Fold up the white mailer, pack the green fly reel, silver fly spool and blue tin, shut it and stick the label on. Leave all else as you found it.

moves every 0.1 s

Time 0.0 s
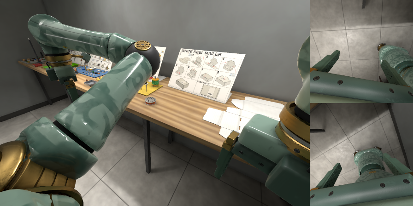C530 R544557270500600499563499422110e595518222 L428558352500600500563500423110e496518334 E550531

hold
R499498499 L499498499
R499493499e497486495 L499493499e499495498
R499487499e494475491 L499487499e498490496
R499481498501500499500e492469488 L498482498501500499500e496485494
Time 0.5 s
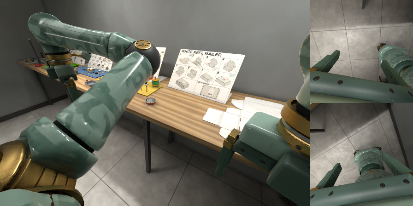C530 R545557271500600499563499422110e594515220 L428557353500600500563500423110e497518334 E550531

R498477498e490467488 L498478498e496482493
R499473499e489464488 L499474499e496479492
R499471499e489465489 L500471499e496476491
R500473499e489467490 L500472499e496476491
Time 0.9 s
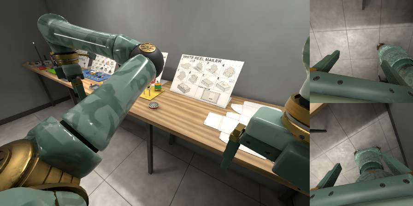C530 R549556274501600500563500422110e594511219 L433557356500600500563500423110e499519334 E550531

R500476499e490471491 L500476500e496479491
R500478500e491473493 L500478500e497480493
R500478500e491474493 L500478500e497480493
R499480499e492477495 L500481499e497483494
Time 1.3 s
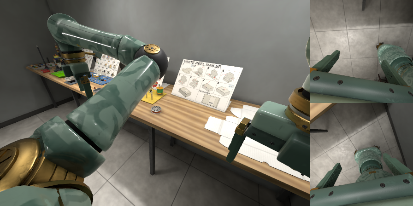C530 R553556277501600500563500422110e594509219 L437557360500600500563500423110e502520334 E550531

R500480500e492477495 L500480499e497483494
R500479500e492475495 L500478500e496481493
R500478499e492475494 L499478500e496480493
R500477499e491474495 L500477499e496479493
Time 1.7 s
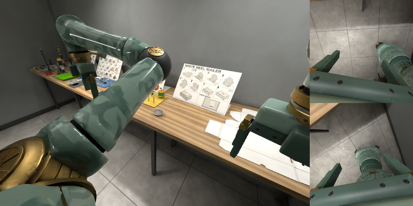C530 R556556280501600500563500422110e594507219 L440557362500600500563500423110e504520334 E550531

R500478500e491475495 L500478499e497480493
R500480500e492478496 L500480500e497483494
R500482500e493480497 L500482500e497484495
R500482500e493479497 L500481500e497483495
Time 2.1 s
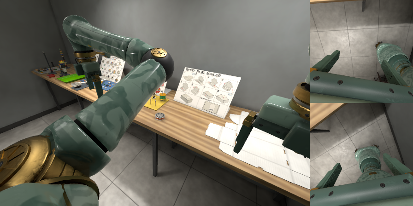C530 R560557283500600500563500422110e595507220 L443558365500600500563500423110e506522335 E550531

R500480500500500500500e493478497 L500480500500500500500e497482495
R500480500e493477497 L500480500e497483495
R500483500e493478497 L501482500e498484495
R500487500e495481498 L501486500e499488496
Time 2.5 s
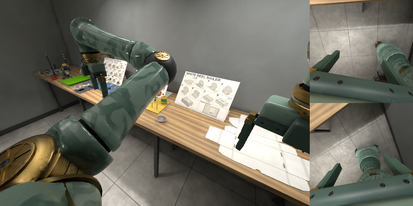C530 R563558286500600500563500422110e595507222 L447559368500600500563500423110e508524335 E550531

R501492500e497488498 L501492500
R501497500500500500500
L500500500499500500500
hold
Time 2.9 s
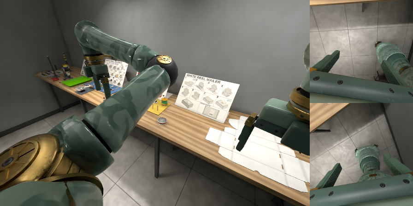C530 R565560287500600500563500422110e595507222 L448561369500600500563500423110e509526335 E550531

R499498499500500500500
R499498499
E495502
E475509
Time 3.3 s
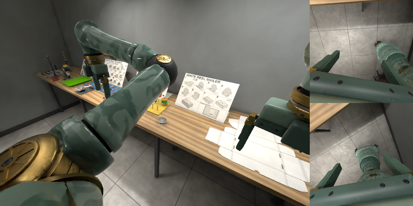C530 R564560287500600500563500423110e595507222 L448560369500600499564499423110e509526335 E550531

E444521
E410535
E382546
L500499499 E368551
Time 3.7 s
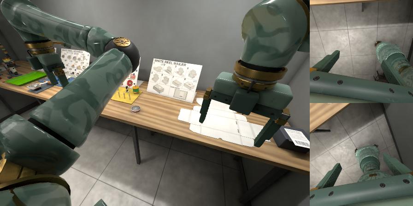C536 R549558300500600500580499440110e594505245 L416558352500600499580499440110e483524334 E537536

E369550
E387543
E419531
hold
